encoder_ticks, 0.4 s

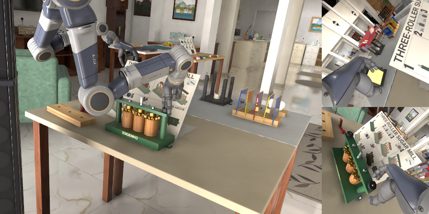R joints -3 18 0 92 34 -93 -60, 458 -73 158, 0 0 -100, 34 94 0, 55, tips 8 7 125, 24 77 126, 6 77 125, -10 40 66, -21 39 60. L joints -76 -40 102 104 49 -55 -24, 462 460 239, 28 19 -94, -96 11 -27, 50, tips 15 -14 125, 24 -79 125, 6 -79 125, -10 -41 66, -21 -39 60. Torso joints 692. Base. Camera 4 -998 479, 40 87 -30, 92 -39 10
2015,2257,2043,3099,2434,987,1369,55,8,7,125,24,77,126,6,77,125,-10,40,66,-21,39,60,1181,1592,3211,3233,2608,1423,1771,50,15,-14,125,24,-79,125,6,-79,125,-10,-41,66,-21,-39,60,692,0,0,2048

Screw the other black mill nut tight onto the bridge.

2013,2255,2042,3096,2432,993,1374,49,15,14,125,24,77,126,6,77,126,-10,40,66,-21,39,60,1174,1588,3214,3222,2613,1427,1768,50,15,-14,124,24,-79,125,6,-79,125,-10,-40,65,-22,-39,59,692,-1,-1,2048
